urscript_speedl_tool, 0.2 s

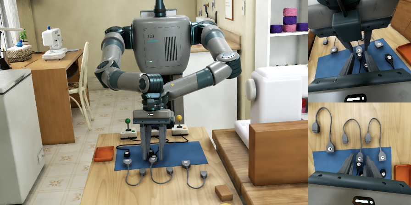R -38 559 1235, -3 97 -22, -99 0 16, 48. L -34 560 1273, -12 62 -78, -99 0 16, 40. Camera 587, -2 28 96, 100 6 0

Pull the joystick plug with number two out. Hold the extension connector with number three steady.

speedl(in_tool([0.000, 0.003, 0.020, 0.00, 0.00, 0.00]), a=5) # right
rq_move(159) # right
speedl(in_tool([-0.009, 0.000, 0.018, 0.00, 0.00, 0.00]), a=5) # left
rq_move(175) # left
